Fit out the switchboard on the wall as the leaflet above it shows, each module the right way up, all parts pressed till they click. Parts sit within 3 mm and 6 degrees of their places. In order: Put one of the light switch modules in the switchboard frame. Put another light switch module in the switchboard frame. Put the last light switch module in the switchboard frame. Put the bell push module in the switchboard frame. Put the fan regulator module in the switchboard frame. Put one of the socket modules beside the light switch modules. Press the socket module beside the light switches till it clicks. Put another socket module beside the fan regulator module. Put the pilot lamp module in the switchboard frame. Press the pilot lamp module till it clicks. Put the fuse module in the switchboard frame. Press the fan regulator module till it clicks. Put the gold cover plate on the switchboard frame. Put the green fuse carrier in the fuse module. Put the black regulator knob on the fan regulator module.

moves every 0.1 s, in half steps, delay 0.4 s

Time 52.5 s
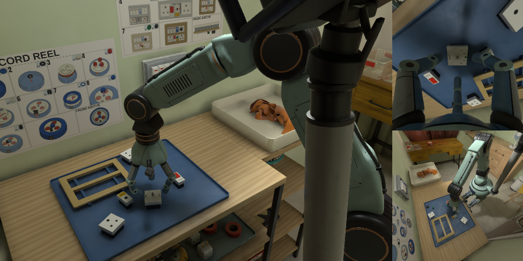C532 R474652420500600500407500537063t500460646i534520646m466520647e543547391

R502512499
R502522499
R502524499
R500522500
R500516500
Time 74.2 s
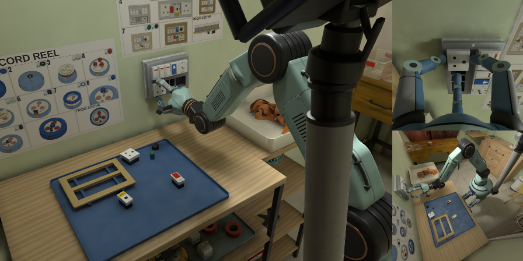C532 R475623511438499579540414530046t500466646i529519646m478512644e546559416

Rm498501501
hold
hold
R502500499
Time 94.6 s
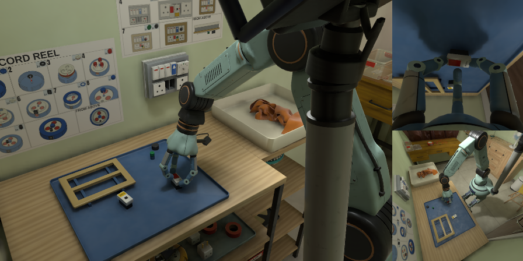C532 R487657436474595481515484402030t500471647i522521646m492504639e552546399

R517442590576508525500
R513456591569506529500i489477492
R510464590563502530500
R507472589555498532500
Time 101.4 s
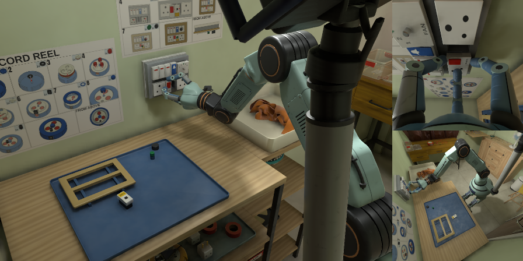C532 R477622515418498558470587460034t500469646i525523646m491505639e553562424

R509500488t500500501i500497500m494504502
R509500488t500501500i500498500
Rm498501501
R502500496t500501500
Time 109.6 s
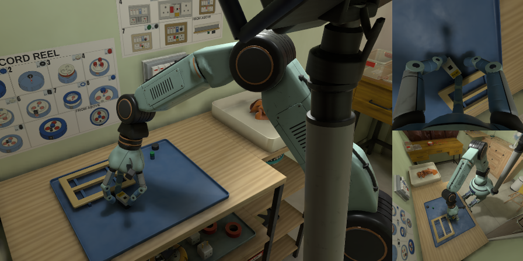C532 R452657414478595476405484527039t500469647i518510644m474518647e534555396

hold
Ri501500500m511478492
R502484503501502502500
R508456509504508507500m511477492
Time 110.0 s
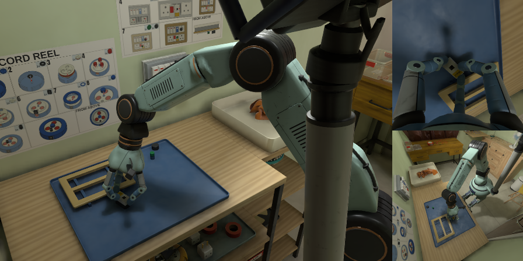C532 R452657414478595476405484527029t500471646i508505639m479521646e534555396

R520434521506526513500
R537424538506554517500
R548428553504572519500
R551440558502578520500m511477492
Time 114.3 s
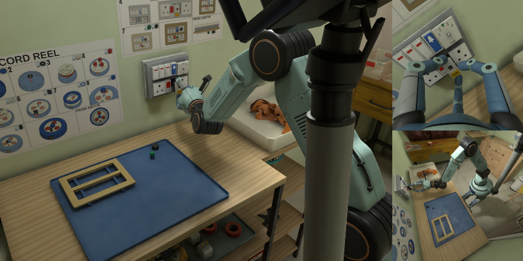C532 R492622515468500595545588515032t500470647i509505640m474518647e546556412

R492500510
R494500509
R494500509
hold
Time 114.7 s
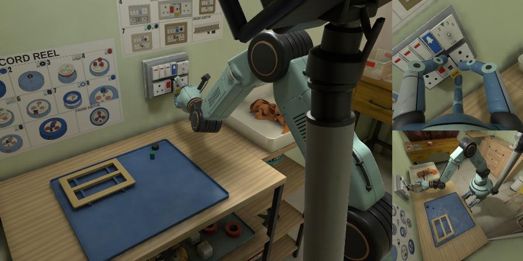C532 R490622518467500594544589515032t500470647i509505640m474518647e546558414

hold
R499500503
hold
hold
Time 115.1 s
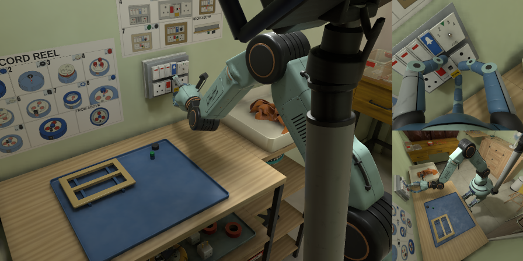C532 R488622520467500594544589515032t500470647i509505640m474518647e545559415

R494500506
R492500510
R491500512
R493500511
R491500512
R490500515
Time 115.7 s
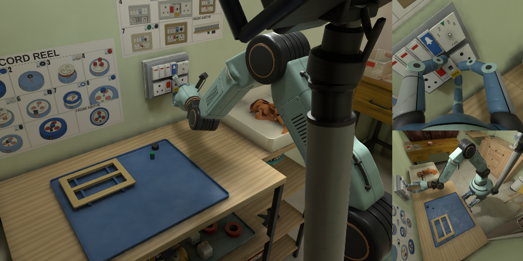C532 R488622520467500594544589515032t500470647i509505640m474518647e545559415

R490500515
R493500511
Rm520485491
hold
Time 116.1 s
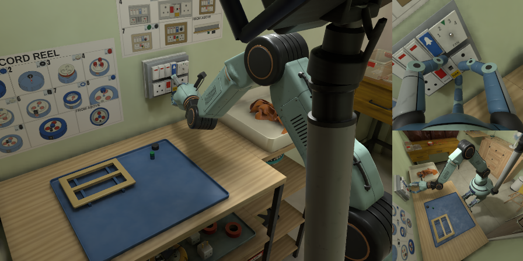C532 R487622522467500594544588515031t500470647i509505640m474518647e544560416

hold
Rt500513495m517481491
hold
hold
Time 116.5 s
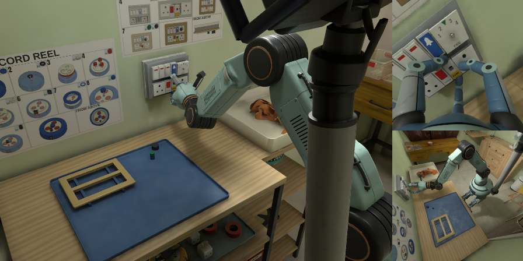C532 R486622523467500594544589516031t500471646i509505640m474519647e544561416

R500504504t500507498m509491497
R504506500t500500501m500500501
R506506499t500498500i502501500m498501500
R505506497t500497500i504502501m497502500
R504504495t500496499i513507503m495502499
R504502495t500496500i515509505m496498500
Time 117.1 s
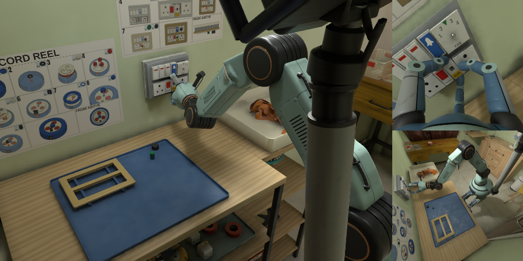C532 R486622523466500594543589516031t500472646i509505640m476522646e544561416

R506500491t500496500i514509505m498496500
R511500487i510506504m499496500
R516500476t500499500i506504502m499497500
R518498473t500502500i504502501
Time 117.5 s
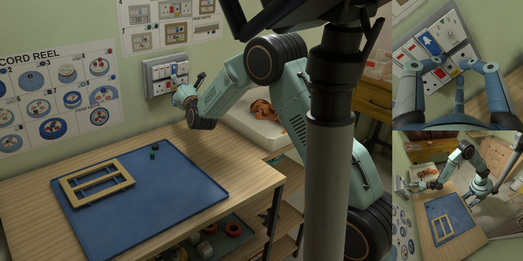C532 R487623522467500594544589515040t500466647i513507641m473523647e544560416

R514500480
R506500494
Ri501501500
hold
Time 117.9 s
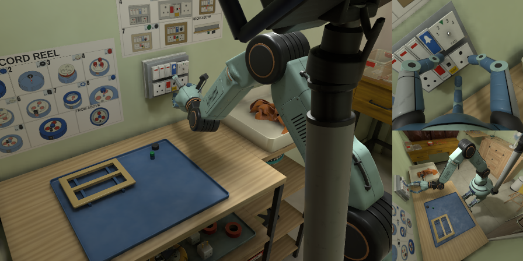C532 R489623519467500594544589515054t500463646i528516646m470519647e545559414

hold
R514478512495494496500
R529456525489486493500
R536446529485484490500
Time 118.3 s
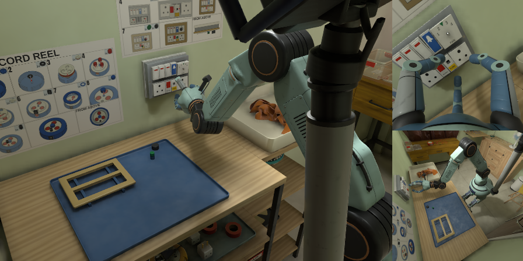C532 R491623517467500594544588515054t500465646i530517646m469518647e546557413

R531452528487486489500
R515472521491490494500
R499490517
R489494516
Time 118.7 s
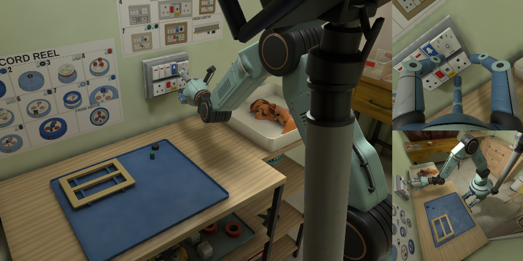C532 R495617520461506592546588514054t500465646i530518646m469518647e551553411

R484492517
R483492518
R482494520
R484498519t500494502
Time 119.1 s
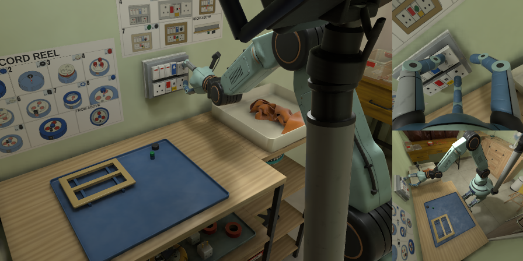C532 R497612524456512589549586512054t500465646i530518646m469518647e556550409

Rt500491504
Rt500487505
Rt500485506
Rt500483507
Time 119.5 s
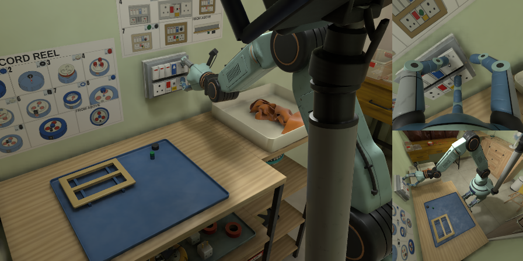C532 R495609526456511589548587513049t500473643i530518646m469518647e555551410

Rt500481507
Rt500480506
Rt500478506
R491504517t500477506
R498508508t500475506
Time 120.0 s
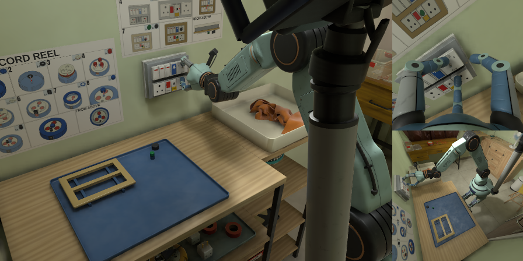C532 R495609526455511589548587513049t500473644i530518646m469518647e555551411

R505510501t500475505
R505508497t500477503
R505502492
R509502488t500489500
R515502479t500507499
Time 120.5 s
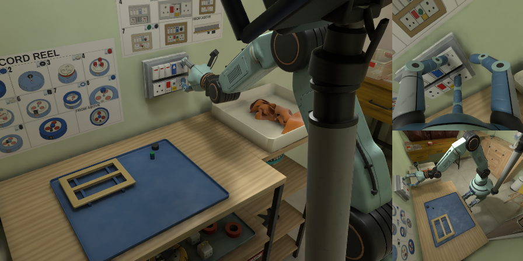C532 R496610525455511589548587513052t500469646i530518646m469518647e556550410

R524500467t500516498
R527500460t500516498
R519500474
R506500491t500504499
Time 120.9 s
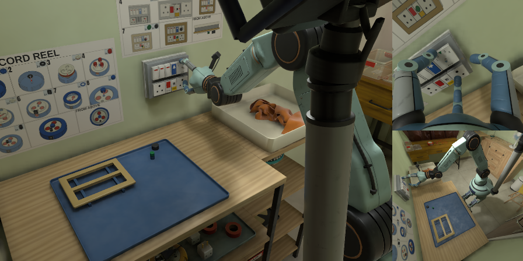C532 R497612524456512589549586512066t500447649i530518646m469518647e556549409

R500502500
hold
Rt500499500
Rt500488502i510506502m490505502
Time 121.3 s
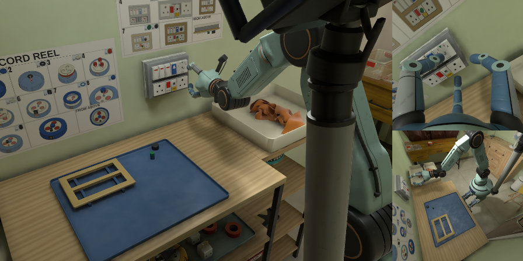C532 R502611517456512589549586512055t500464647i530518646m469518647e559546405

Rt500463501i532518501m468518501
Rt500442490i552530490m448530490
Rt500443479i553531480m447531480
Rt500463480i536521480m464521480
Rt500485489
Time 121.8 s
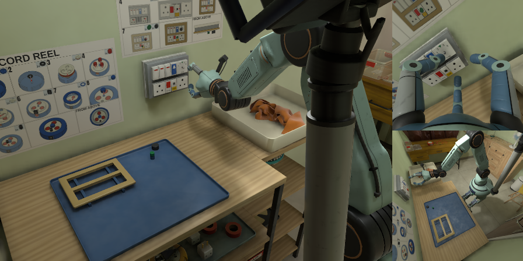C532 R502612517456512589549586512059t500462647i532519647m468519647e559546405

Rt500489492
Rt500492493
hold
Rt500502501i498498502m502499502
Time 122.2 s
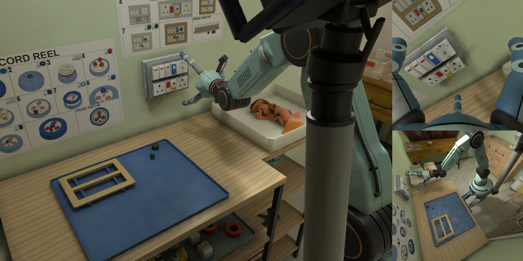C532 R502612517456512589549586512142t500402636i589552634m410552634e559546405

R509500476497500495500t500512509i489493508m511493508
R517500443493496488500t500512509i489493508
R501502406489486474500t500506505i494497504m510494507
R471508378484472454500t500504503i497498502m502499501
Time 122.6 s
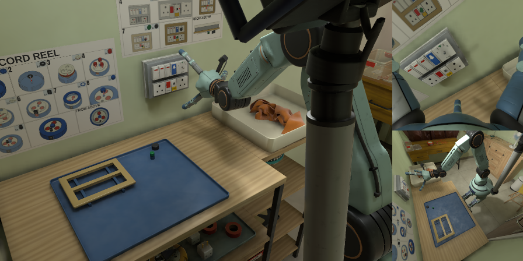C532 R502612517456512589549586512142t500391627i594554630m405555629e559546405

R440514373482460439500t500499500i498499502m503499502
R420518383484450430500t500504502i492496505m507496504
R412520401488444430500t500501500i499500501m502499501
R409522415489440432500t500506503i493496504m507496504
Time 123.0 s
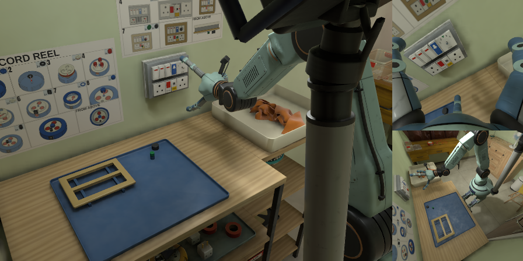C532 R504612505454521586557581511142t500402636i584548637m415549637e563540396

R407522423490438436500t500499499i501501499m498501499
R408522429493438441500t500503502i494496503m505497503
R410524433493438446500t500499500i504502497m496502498
R415526441492438449500
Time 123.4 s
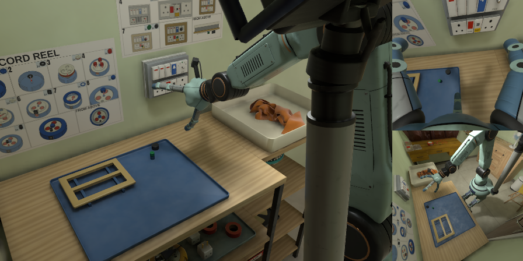C532 R489617480447553566583548529142t500404637i580546640m420546640e568535384

R416530446492436451500i505503497
R414536447491436454500
R418540449491442459500
R421544450491444461500
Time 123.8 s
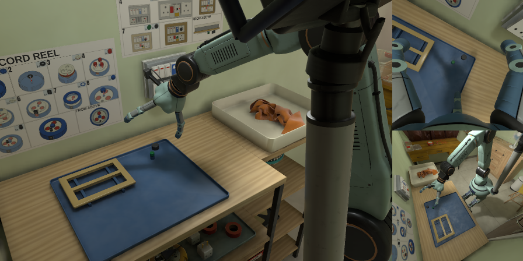C532 R470623464454580539576512564142t500406638i577544641m422545641e560539389

R426548456492448467500
R430554461492452472500
R436564464493460474500
R443578467493464476500
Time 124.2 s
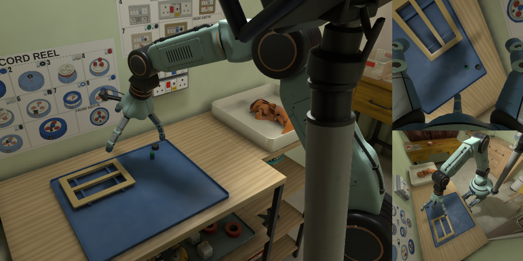C532 R453631451473595517540495592142t500405638i582547638m418547639e541550397

R459574478494476483500
R478564490496486489500
R492540495
R499516498
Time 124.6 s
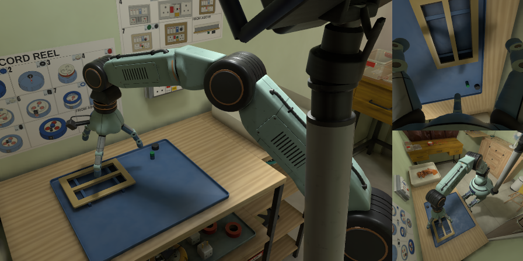C532 R438643442492600505503495600142t500405638i582547638m418547639e520570401

R500500500500500500500
hold
hold
R500512500
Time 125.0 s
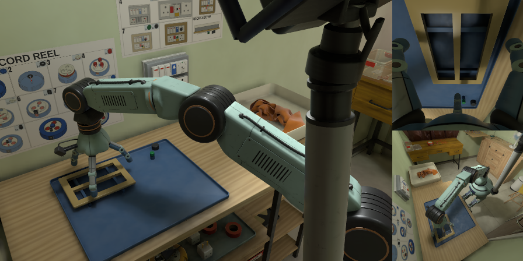C532 R433656438502600501490499599142t500405638i582547638m418547639e510586401

R502522499
R502524499
R500520500
R500516500
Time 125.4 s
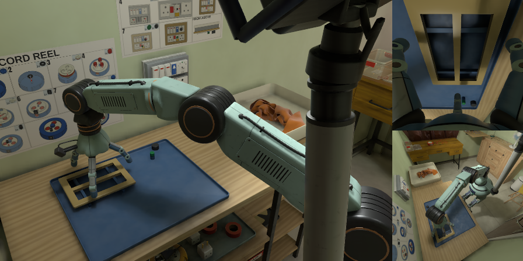C532 R433656438502600501490499599142t500405638i582547638m418547639e510586402

R500510500
R500504500
R500502500
hold
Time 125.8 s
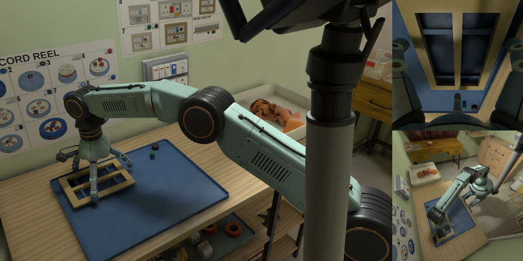C532 R433661438502600501490499599142t500405638i582547638m418547639e510587402

hold
hold
Rt500511507i491495507m510494507
hold
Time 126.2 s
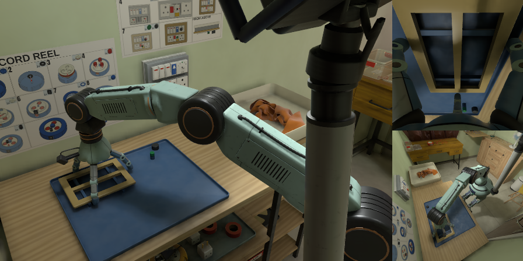C532 R433662438502600501490499599142t500405638i582547638m418547639e509587402

Rt500507505i490494507m510494507
R500502500t500499500i497497502m500501500
Rt500504501i491493504m506497502
Rt500511504i484490507m513493505
Rt500515505i480487508m517490506
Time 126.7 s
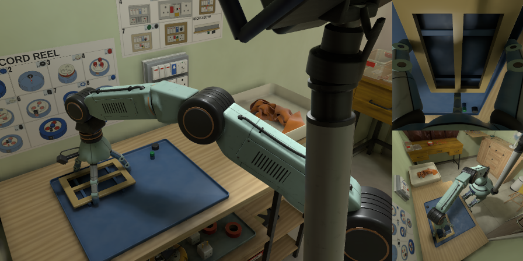C532 R433662438502600501490499599142t500410642i579547641m424544643e509587402

hold
hold
Ri482487508
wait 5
Ri483486508
hold
hold
hold
hold
R500496500
R500484500
R505460504500500504500t500514506i482486508m513492505
R512440509503500510500
R530428519508500516500
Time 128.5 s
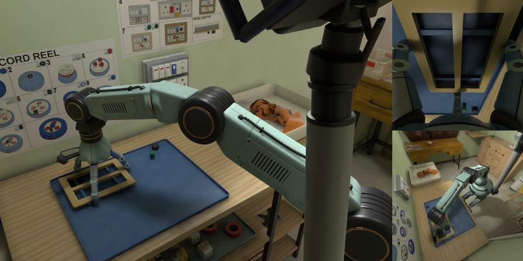C532 R433662438502600501490499599142t500410641i578546642m426542644e509587402

R543426528510498520500
R552432536514498524500
R557442540515500526500i483485508
R563448546519500528500
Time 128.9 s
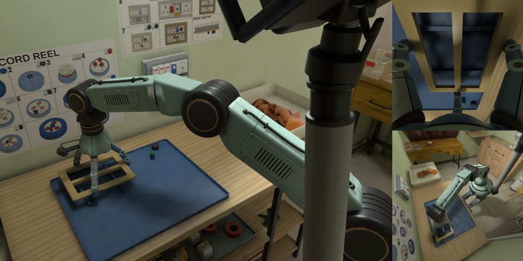C532 R434654439498600502490497599142t500410642i578545642m426542644e513581401

R565452550523500530500
R569456552527502533500
R572460557532502534500
R575464562538504536500
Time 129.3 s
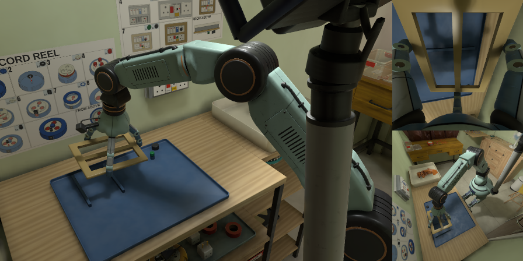C532 R444640447481597512491486599142t500410642i578545642m426542644e530559399

R575466567541504536500
R580466575547506535500
R584468589553510533500t501515506m512493505
R586470604559512532500
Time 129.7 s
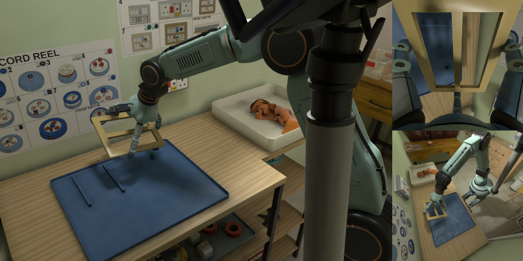C532 R458630459458585531497465593142t500410642i578545642m426542644e550544394

R586472623564516529500
R568476639564518525500t501516506
R540482640557516521500
R511492615543512516500
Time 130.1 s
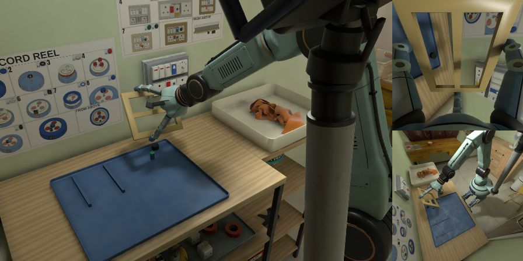C532 R475622476441556558515437576142t500409642i578545642m426542644e562538389

R486498578525506511500
R481500542513502506500t501516506m511492505
R486502520
R491502508t501516506m511493504
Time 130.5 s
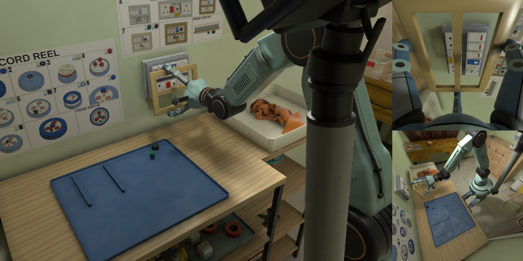C532 R489615505442512580536415539142t500410642i578545642m426542644e557546404

R493500504t501516506i484485507
R495500503t501516506m510493504
R497500502t501516506
Rt501517506
